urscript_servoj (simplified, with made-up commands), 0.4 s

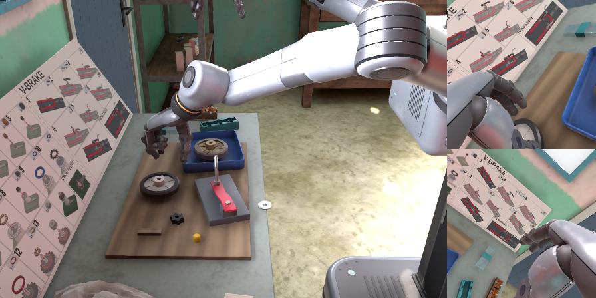R joints 84 71 -39 90 -103 96 -145, 575 -193 332, 0 0 -100, 100 0 0, 96, tips 17 -13 122, 29 106 123, 6 107 125, -18 107 121. L joints 112 57 -118 99 88 -30 45, 677 108 90, 0 0 -100, -91 41 0, 49, tips 17 -14 124, 27 -79 125, 6 -79 125, -13 -41 66. Torso joints 471. Camera 522 952 581, 4 -87 -49, -100 -3 -1
right: servoj([1.4590, 1.2355, -0.6825, 1.5650, -1.7898, 1.6708, -2.5387])
right: rq_move(0)
right: set_thumb([0.017, -0.013, 0.122])
right: set_index([0.029, 0.106, 0.123])
right: set_middle([0.006, 0.107, 0.125])
right: set_ring([-0.018, 0.107, 0.121])
left: servoj([1.9536, 0.9985, -2.0639, 1.7220, 1.5382, -0.5179, 0.7847])
left: rq_move(126)
left: set_thumb([0.017, -0.014, 0.124])
left: set_index([0.027, -0.079, 0.125])
left: set_middle([0.006, -0.079, 0.125])
left: set_ring([-0.013, -0.041, 0.066])
set_torso([0.471])

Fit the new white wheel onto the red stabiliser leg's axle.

right: servoj([1.4583, 1.2365, -0.6822, 1.5656, -1.7892, 1.6708, -2.5389])
left: servoj([1.8920, 1.0191, -2.0104, 1.6092, 1.6691, -0.5426, 0.5709])
left: set_ring([-0.013, -0.040, 0.067])
